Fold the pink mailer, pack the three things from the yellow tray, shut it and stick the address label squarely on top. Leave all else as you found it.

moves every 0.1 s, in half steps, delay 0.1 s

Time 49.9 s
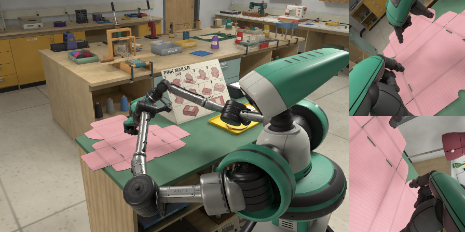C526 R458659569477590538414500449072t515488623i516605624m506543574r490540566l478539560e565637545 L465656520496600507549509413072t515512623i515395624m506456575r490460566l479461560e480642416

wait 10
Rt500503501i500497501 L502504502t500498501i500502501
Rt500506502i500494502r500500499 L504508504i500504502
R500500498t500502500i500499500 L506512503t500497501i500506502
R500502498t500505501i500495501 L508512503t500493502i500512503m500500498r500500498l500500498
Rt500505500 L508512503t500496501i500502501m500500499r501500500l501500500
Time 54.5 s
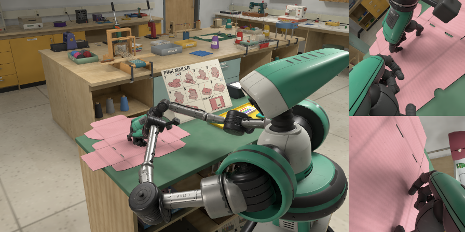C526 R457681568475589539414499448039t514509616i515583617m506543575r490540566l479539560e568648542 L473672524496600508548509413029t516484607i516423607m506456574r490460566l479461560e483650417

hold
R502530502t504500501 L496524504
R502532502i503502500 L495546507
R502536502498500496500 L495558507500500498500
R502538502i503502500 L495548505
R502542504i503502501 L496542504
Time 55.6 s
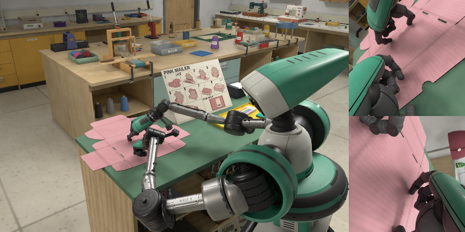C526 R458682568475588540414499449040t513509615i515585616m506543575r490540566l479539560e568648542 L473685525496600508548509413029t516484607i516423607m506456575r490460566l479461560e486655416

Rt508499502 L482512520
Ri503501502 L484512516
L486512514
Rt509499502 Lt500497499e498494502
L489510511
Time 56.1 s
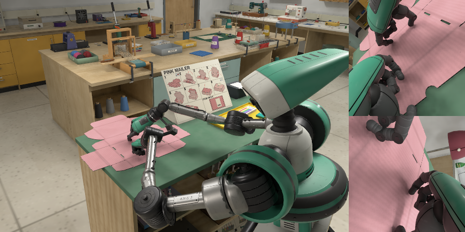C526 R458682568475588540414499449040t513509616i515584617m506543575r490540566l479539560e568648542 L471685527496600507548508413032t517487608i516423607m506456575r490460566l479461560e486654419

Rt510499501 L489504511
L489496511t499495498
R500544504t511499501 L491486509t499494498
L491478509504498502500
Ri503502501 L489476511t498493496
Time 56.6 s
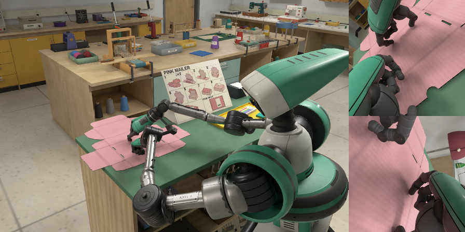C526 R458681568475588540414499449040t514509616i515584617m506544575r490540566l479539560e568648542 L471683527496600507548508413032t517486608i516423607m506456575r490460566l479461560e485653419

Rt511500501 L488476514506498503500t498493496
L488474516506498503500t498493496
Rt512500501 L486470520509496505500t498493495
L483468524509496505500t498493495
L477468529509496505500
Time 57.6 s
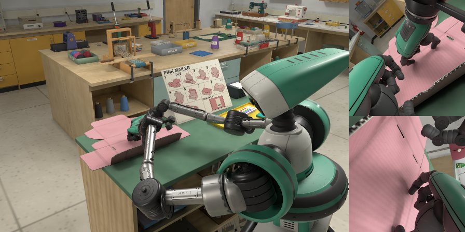C526 R457681568475588540414499449040t514509616i515585616m506543575r490540566l479539560e568648542 L464669536488597520552523418024t515478605i516423607m506456575r490460566l479461560e485649425

Ri503502502 L456504537502494502500t501503500
Rt511500501i503501502 L449514526502494500500t500503500
L440522517500494500500t500503500
Rt510499501 L439528515500494500500t499503500
L441538513
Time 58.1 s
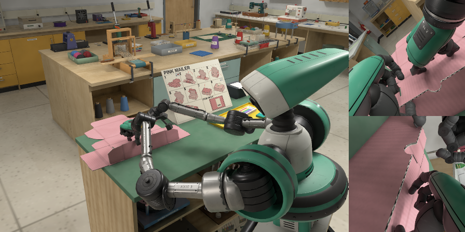C526 R458681568475588540414499448039t514510615i515585617m506544575r490540566l479539560e568648542 L453669542486597521556525421027t517481606i516423607m506456575r490460566l479461560e487646432

Rt510500501 L447548512500496500500t499503500
L455552511500494500500t499502500
Rt509500501i503501501 L469550508500494500500i500501500e505506509
L480536500t497500499e498504498
Ri503499501 L492516497496500498500t497500500i500502500
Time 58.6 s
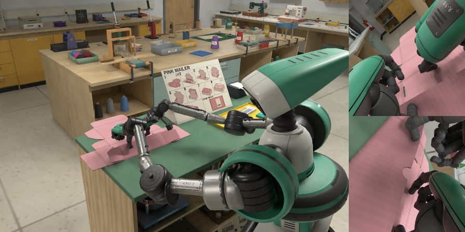C526 R458681568474588540414498448039t513511615i515586617m506543575r490540566l479539560e568648542 L446675544485597521559526423029t519483607i516423607m506456575r490460566l479461560e489646435

L503502492496502498500t497498500m500500499r500500499
Ri503499501 L515494488496502498500t498495499i500505499m500500497r500500497l500500498
L525492487498502496500t500488498i502510497l501500497
L529492489496502496500t501488497i502511496m500500497r500500497
L525498489495502495500t501494499i500504499m500500497r500500497l501499497
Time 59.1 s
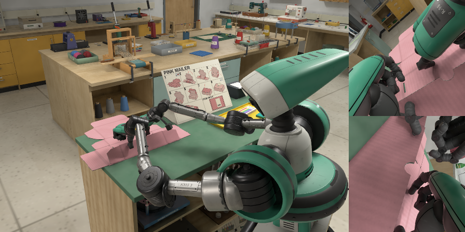C526 R458681568475588540414499449040t514509615i515585617m506544575r490540566l479539560e568648542 L449673541486597518559523422021t516479606i517429606m506456572r490460564l479461558e487646432

L523502491493500495500i500500501m500500497r500500497
Rt509501500 L517504490493500495500t501501502i499498503m500500497r500499498l500499498
L515504490493500495500t501500501i500500501m500500499
Rt508501500 L511506491493500493500t501498501i500502501r500499500l500500501
Rt508501501 L511506491493500493500t500497500i500503500m500500501
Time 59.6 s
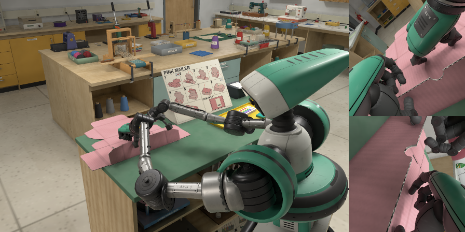C526 R458682568475588539414499448040t514509615i515585616m506544575r490540566l479539560e568648542 L456672537490599514559517421013t517473605i517433606m506456568r490459561l479460555e486647429

Ri503499502 L509506489493500495500t500496500r499500501
L507506489493500495500t501496499i501503499
L505506489493500495500t501495499i501503499l500500499
L503504492493500495500t501495499i501504499m500500499r500500499
Ri502499501 L503504490494500497500t500495499i500504500
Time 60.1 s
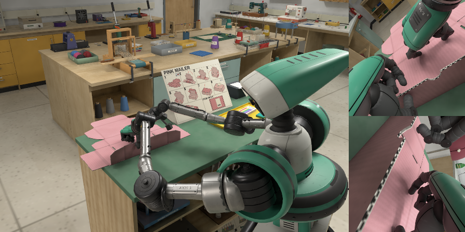C526 R458681568475588539414499448040t514509615i515585617m506543575r490540566l479539560e568648542 L459672534494599509560511421007t518469605i518437606m506456569r490459561l479460556e485647428

Rt507502500 L501504492496502496500t500495498i500504499
L499506494496500496500t500495498i500504499r500499499
Lt501495498i501505498
Rt507502501 Lt501495499i501505499m500500499l500500499
Lt501495498i501505499
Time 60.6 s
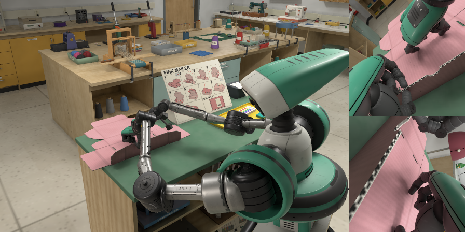C526 R458682568475588539414499448040t514509615i515585616m506543575r490540566l479539560e568648542 L460672531496600506560507420000t518461603i519444604m506456568r490458560l478460555e485647427

Lt501494498i501505499r500500499
Lt501493497i501506498
Lt501492496i501507497m500499499l501499499
Rt507503501 L493510507t501491496i501508497
L493512507t501490495i501509496r500499499
Lt501489494m500500499l500500499
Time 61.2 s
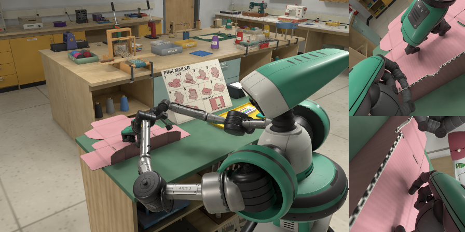C526 R458682568475588539414499449040t513509615i515585616m506544575r490540566l479539560e568648542 L460671531496600506560508420000t518460604i520446606m506455566r490458559l479459553e485647427

Lt501488494i501510495r500499499
Lt501487493i502511494m500500499r500500499
Ri503498502
R500540504t505503500i502498501 Lt501486492i500513492m500500498r500500499l500499499
R505516507t504503499i501498499
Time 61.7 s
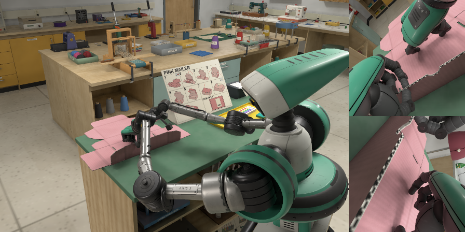C526 R458682568475588539414499449040t513509615i515585617m506544575r490540566l479539560e568648542 L460671531496600506560508420000t518460605i520446606m506455565r490458558l478459552e485647427

R509488511t503503497i501497497e508486513
R522458512495502495500t502504500i501493500m500500499 Lt503485492i503514491r500499499
R535430506490504497500t500508499i501490499m500500497r500501498l500500498 L498512496
R560426499479508496500t500513498i501486497r500500497l500500497 L509512477500490500500
R578432495471514495500t499498497i499502497m500500501r500500501l500500501 L519510459500480500500
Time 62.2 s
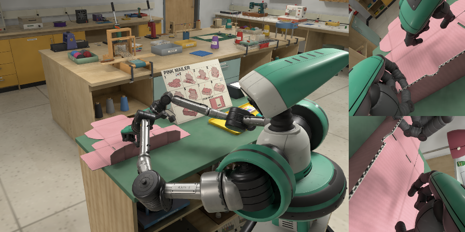C526 R465671569478592533413497451025t516519613i516574614m506544572r490540564l479539558e573646548 L461671531496600506561508421000t517460605i519445607m506456563r490457557l478458552e485647426

R592442491465518494500t499495500i499505500m500500502r500500502l500500501 L524508449498474498500e492510463
R593452487465520496500t500499499i500502499m500500499r500501500l500501500 L528504448498476498500
R584470482472524499500t500498498i500502499m500500501r500500501l500500501 L530504446498478498500
R574486477478526503500t500502499i500498499m500500499r500500499l500500499 L532504446498480498500
R565498472484526504500t501497497i500503497m500500502r500500501l500500501 L530504446498480498500
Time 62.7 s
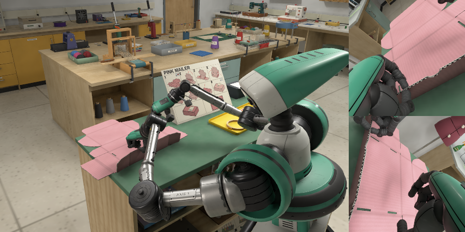C526 R486660565483598514406488469029t515516611i515578612m506543574r490540565l478539559e591650555 L468671518494600506575508435000t517460605i519446607m506456563r490457557l478458552e483650417

R561502471487528506500t500499500i500500499m500500501 L530506448498482498500
R557504467487530508500t501505499i501496499m500500498r500500498l501500499 L528506448498484498500
R554502465489534509500t500499500i500501500m501500500r500500501l501500500 L528504450498486498500
R550502464491536509500t500502499i500498499m500500499r500500499 L527504455498486498500
R546502462491536511500t500497497i500503497m500500502r500500502l500500501 L525504459498486498500e498502480
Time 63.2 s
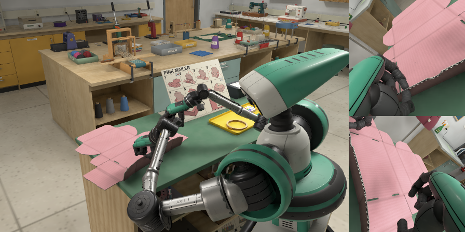C526 R501660557479597510402479498028t516517610i516577610m507543573r490540565l479539559e610656557 L475672506494600505584508446000t517460606i519445607m506456563r490457557l478458552e483653410

R539504459491536511500t499500500i500500499m500500501r500500501 L522504463498488498500
R533502458491538511500t500505499i501495498m500500497r500500497l500500498e540510495 L520504465498490498500
R525502457491538511500t500499500i500501500m500501500r499500500l500500501 L518504468498492498500
R517502460493536511500t501504497i501497498m500500499r500500499l500500499 L517504470498492498500
R509504475497524506500t501497498i500503499m500500502r500500502l500500501 L510504481
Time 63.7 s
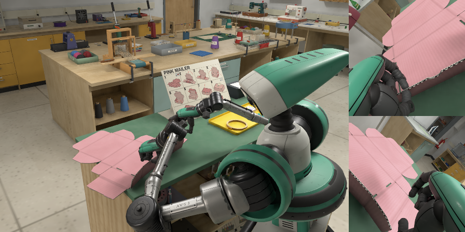C526 R508661548472595510408470527026t516518608i516575608m506544573r490540565l479539559e618658556 L479672498494600505587508452000t517460606i519445607m506456563r490457557l478458552e483653406

R503502490
Rt500497500
hold
hold
Lt503486493i502508496r499500499l500500499
Lt502499508i499493507m500500510r500502503l500501500
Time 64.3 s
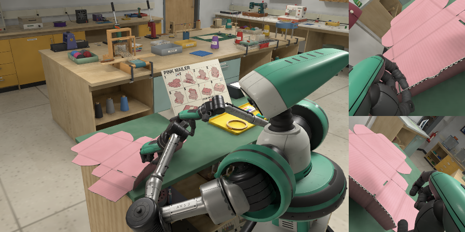C526 R509661545471595512411469534029t516517607i516577607m506544574r490540566l478539559e618660554 L480672497494600504588507454000t517460606i519445607m506456563r490457557l478458552e483653405

Lt500532519i496459512m498485538r499499529l502505514
Lt497565509i500434504m497445550r496467556l501493542
Lt494570494i503438494m498418533r494423548l495453552
Lt497548483i505466490m500432509r496413519l488414520
Lt498521486i502485492r501441494l492425494
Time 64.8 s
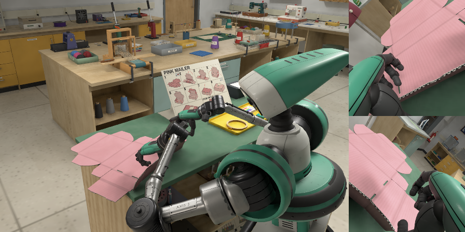C526 R509661546471595512411469534029t516517607i516577607m506544574r490540566l478539559e618660554 L480672497494600504588507454096t514524617i520379612m504394616r485410616l477437603e483654405

Lt501507493m500486494
Lm500493497r502493496l500490490
R495500505500496500500 L498496502498504498500t501498502i500499500m500496499r501502502l501499498
R484502514500490500500 L496488504493510493500t501494504i500503502m500501501
R480502518500488500500 L495482509490516487500t500498501i500503502m500502502r500502502l500499500
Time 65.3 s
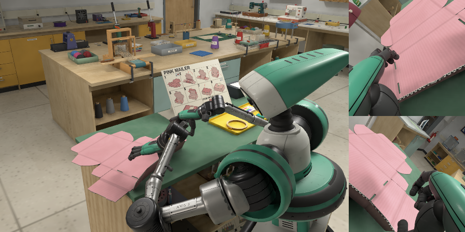C526 R508661546471595511411469532029t516517607i516577607m506544574r490540566l478539559e617660555 L480672497495600503587505452096t515535608i521370607m504370608r487371607l470378587e483653406

R487500512 L495482509488518485500t500496504i500506505m500505504r500505504l500500501
L493484509488520485500t500492507i500510508m500509508r500505504l501505506
L493484509488520485500t500491507i500510508m500511509r500505504l502509509
L493486511490518485500t500491506i500512509m500511509r500508506l501511510
L491488511490518485500i500505503m500505503r500505504l501505504
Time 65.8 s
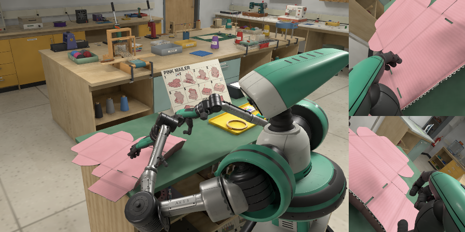C526 R506661548471595510409469528029t516517607i516577607m506544574r490540566l478539559e617660555 L479668499508599492578489439096t515525616i521382617m504381618r488378612l472384594e482649410

L491492511490516485500t500496502i500506503m500505503r500509506l500505504
L491494511490514487500t500497502i500505503m500506503l500504503
L491496509491512489500t500496503m500505503r500506503l500505504
L491496509493508491500t500494504i500505503m500505503r500505503l500504503
L491504507493506493500t500496501i500506502m500504502
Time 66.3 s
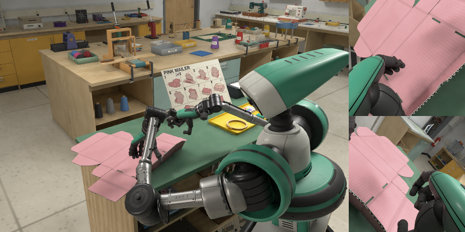C526 R506661548471595510409469528029t516517607i516577607m506544574r490540566l478539559e617660555 L477666501517597483569476431096t515519620i521389622m504389623r488388619l472392600e482647414

L491518507493502495500t500486503i500509503m500506502
L489532507495502495500t500499500i501500500m500501500
L487542510498500496500
L485542510498500498500
L481530512
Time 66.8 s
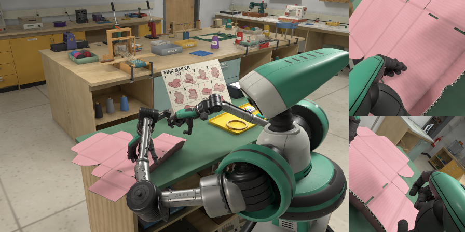C526 R506661548471595510409469528029t516517607i516577607m506544574r490540566l478539559e617660555 L475671503522595478565469431096t515511623i521395624m504393624r488391621l472394601e482648417

L481520510498500498500
R500500500 L487516510t500499501
L493518505498500498500
L494526503496500496500
L494528503t501493503m500496501
